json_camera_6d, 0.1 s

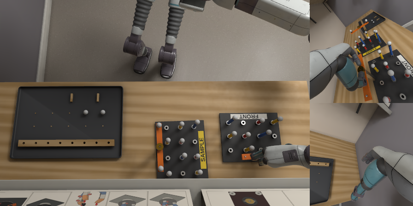R -649 -82 890, -1 27 96, -47 85 -24, 119, tips 21 -14 152, 30 130 154, 6 130 155. L 387 187 988, -1 27 96, 99 -14 5, 11, tips 25 -35 133, 26 -80 135, 9 -54 86. Camera 1154, 0 -27 -96
{"right": {"position": [-0.649, -0.082, 0.890], "rotation": [0.881, 0.458, -0.122, -0.474, 0.847, -0.239], "gripper": 0.119, "thumb": [0.021, -0.014, 0.152], "index": [0.030, 0.130, 0.154], "middle": [0.006, 0.130, 0.155]}, "left": {"position": [0.387, 0.187, 0.988], "rotation": [-0.149, -0.953, 0.262, 0.989, -0.142, 0.048], "gripper": 0.011, "thumb": [0.025, -0.035, 0.133], "index": [0.026, -0.080, 0.135], "middle": [0.009, -0.054, 0.086]}}

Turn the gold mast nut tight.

{"right": {"position": [-0.649, -0.084, 0.889], "rotation": [0.880, 0.458, -0.123, -0.474, 0.847, -0.240], "gripper": 0.119, "thumb": [0.021, -0.014, 0.152], "index": [0.030, 0.130, 0.154], "middle": [0.006, 0.130, 0.155]}, "left": {"position": [0.387, 0.186, 0.989], "rotation": [-0.553, -0.806, 0.211, 0.833, -0.532, 0.152], "gripper": 0.016, "thumb": [0.025, -0.032, 0.133], "index": [0.026, -0.084, 0.135], "middle": [0.009, -0.054, 0.085]}}
